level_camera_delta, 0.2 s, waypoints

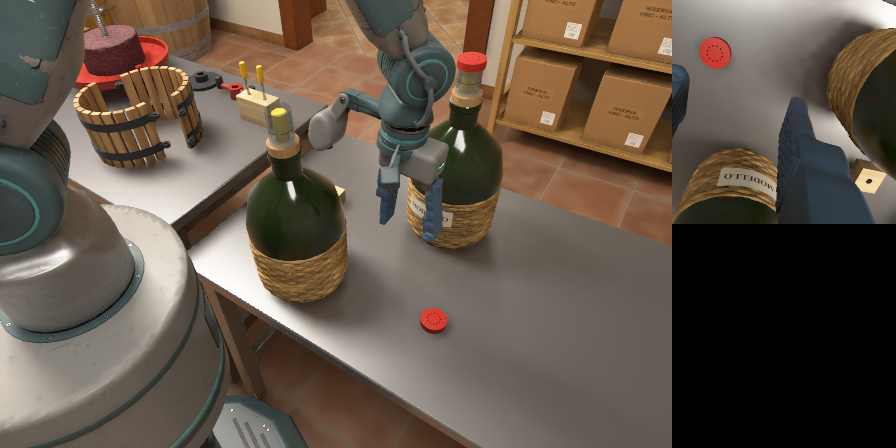R 56 499 532, -9 100 3, -82 -9 56, 61. Camera 745, -4 69 72, 100 6 0

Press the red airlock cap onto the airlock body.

R550634472501495499500
